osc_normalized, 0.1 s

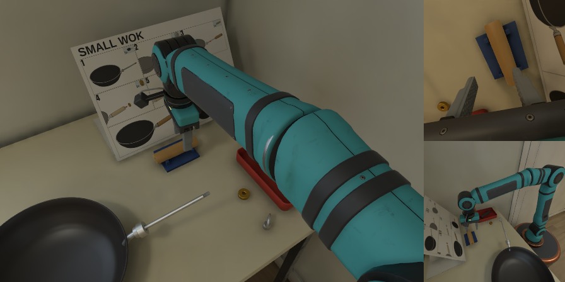R 759 51 88, 0 -1 -100, 100 3 0, 55. Camera 247 205 657, 61 -28 -74, -39 -92 3

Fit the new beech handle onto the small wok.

[0.018, 0.031, -0.022, -0.001, 0.000, 0.042, 0.01]
